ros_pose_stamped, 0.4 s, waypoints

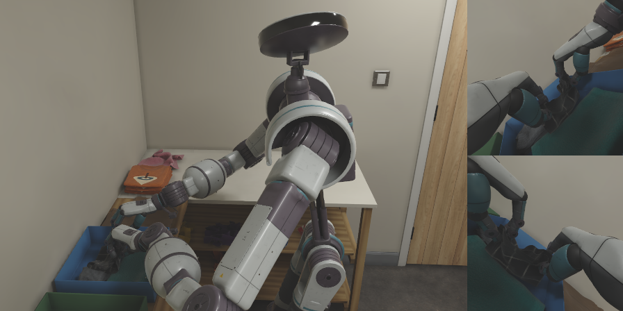R 657 -75 890, 49 14 -86, 82 25 51, 0, tips 27 55 151, 30 74 156, 6 68 155. L 625 55 897, 43 -20 -88, -79 38 -48, 0, tips 25 -50 152, 31 -70 154, 7 -64 150. Base. Camera 134 1260 1815, 7 -91 -41, -100 -7 0
right_pose: {position: {x: 0.6571, y: -0.0749, z: 0.8897}, orientation: {x: 0.574, y: 0.775, z: 0.210, w: 0.162}}
right_gripper: {position: 0.0000}
right_thumb: {thumb_x: 0.0270, thumb_y: 0.0546, thumb_z: 0.1508}
right_index: {index_x: 0.0303, index_y: 0.0742, index_z: 0.1561}
right_middle: {middle_x: 0.0062, middle_y: 0.0684, middle_z: 0.1546}
left_pose: {position: {x: 0.6246, y: 0.0554, z: 0.8972}, orientation: {x: -0.518, y: 0.819, z: -0.208, w: 0.133}}
left_gripper: {position: 0.0000}
left_thumb: {thumb_x: 0.0254, thumb_y: -0.0502, thumb_z: 0.1522}
left_index: {index_x: 0.0306, index_y: -0.0703, index_z: 0.1540}
left_middle: {middle_x: 0.0066, middle_y: -0.0638, middle_z: 0.1504}
base: {forward: 0.0000, left: 0.0000, turn_left: 0.000}

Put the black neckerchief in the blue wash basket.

right_pose: {position: {x: 0.6519, y: -0.0755, z: 0.8832}, orientation: {x: 0.578, y: 0.772, z: 0.210, w: 0.161}}
right_thumb: {thumb_x: 0.0283, thumb_y: 0.0632, thumb_z: 0.1473}
right_index: {index_x: 0.0299, index_y: 0.0677, index_z: 0.1544}
right_middle: {middle_x: 0.0062, middle_y: 0.0678, middle_z: 0.1544}
left_pose: {position: {x: 0.6160, y: 0.0553, z: 0.8863}, orientation: {x: -0.519, y: 0.819, z: -0.207, w: 0.129}}
left_thumb: {thumb_x: 0.0284, thumb_y: -0.0635, thumb_z: 0.1472}
left_index: {index_x: 0.0297, index_y: -0.0617, index_z: 0.1513}
left_middle: {middle_x: 0.0067, middle_y: -0.0624, middle_z: 0.1497}
base: {forward: 0.0000, left: 0.0001, turn_left: 0.000}
